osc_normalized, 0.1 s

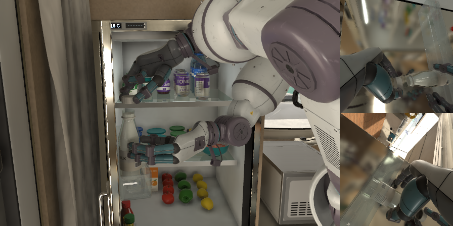R 481 434 252, 85 52 2, -52 85 -1, 77, tips 22 9 154, 29 107 155, 6 107 154. L 506 440 378, -2 77 -64, -100 -5 -3, 16, tips 21 -33 153, 23 -82 154, 9 -56 79. Camera -65 923 498, 66 -72 -22, -74 -67 -1

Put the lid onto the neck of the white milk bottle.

[0.035, 0.018, 0.000, 0.000, 0.000, 0.000, -0.26, 0.000, 0.000, 0.000, 0.000, 0.000, 0.000, 0.000, 0.006, 0.000, 0.000, 0.000, 0.000, 0.000, 0.000, 0.000, 0.99, 0.000, 0.000, 0.000, 0.000, 0.000, 0.000, 0.000, 0.000, 0.000]
